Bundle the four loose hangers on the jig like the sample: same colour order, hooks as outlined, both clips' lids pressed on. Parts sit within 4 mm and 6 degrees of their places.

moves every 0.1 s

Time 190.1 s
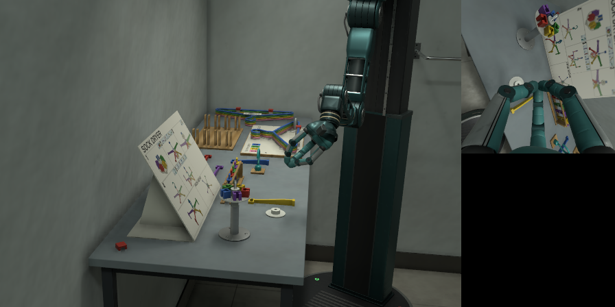C518 R542625630428567486450463578000t500492652i507504653m493504653e601607706

B500500574
B500500570
B500500566
R499500500 B500500561
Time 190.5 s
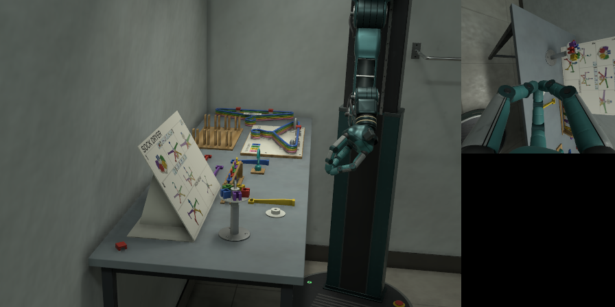C518 R572625613433567468432463564000t500492652i507504653m493504653e610607702

B500500556
Rm504497497 B500500551
B500500545
B500500539
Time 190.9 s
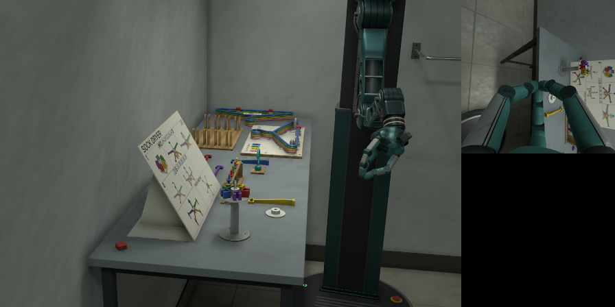C518 R593625607439567458423463552000t500492652i507504653m493504653e617607700

R499499500 B500500533
B500500526
B500500519
B500500512
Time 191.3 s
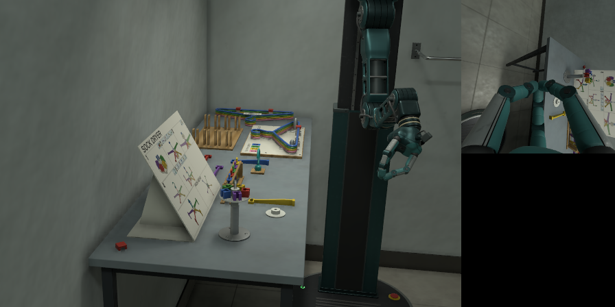C518 R605625605443567453419463546000t500492652i507504653m493504653e620607700

R499500500
B504500501
B511500499
B519500499
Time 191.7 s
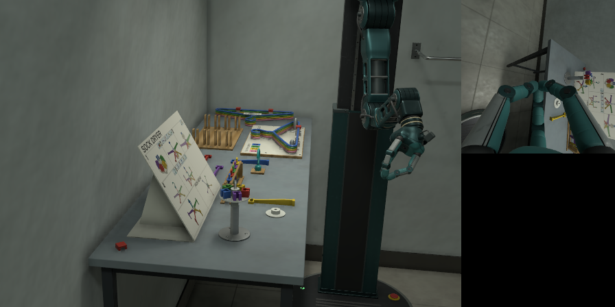C518 R606625604443567453419463545000t500492652i507504653m493504653e620607698

B526500500
B534500500
B541500500
B547500500
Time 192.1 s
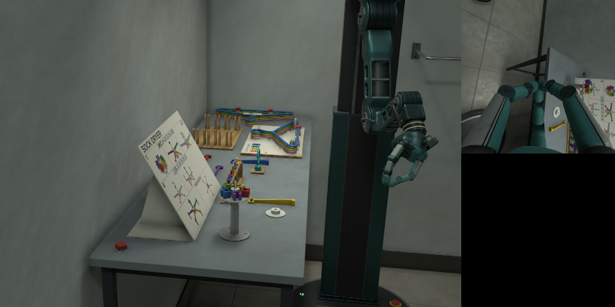C518 R603625589443567453419463545000t500492652i507504653m493504653e618607684

B553500500
B558500500
B562500500
B565500500
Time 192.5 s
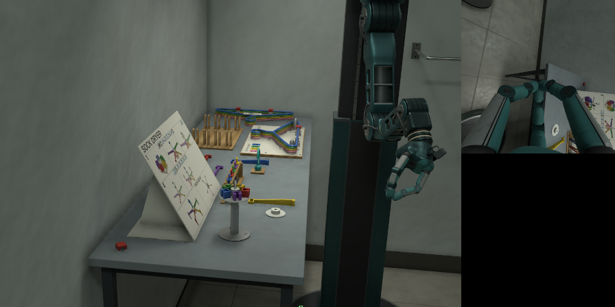C518 R599625564443567453419463545000t500492652i507504653m493504653e614607659

B568500500
B570500500
B570500500
B570500500
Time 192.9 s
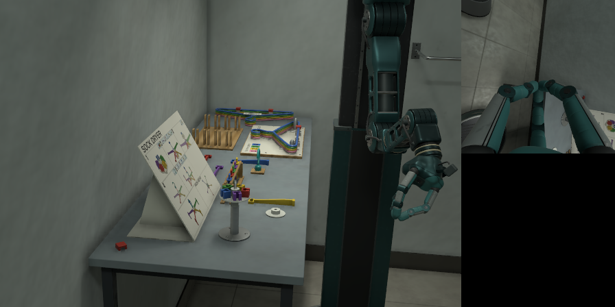C518 R594625534443567453419463545000t500492652i507504653m493504653e609607630

R500500501 B569500500
B567500500
B564500500
B560500500
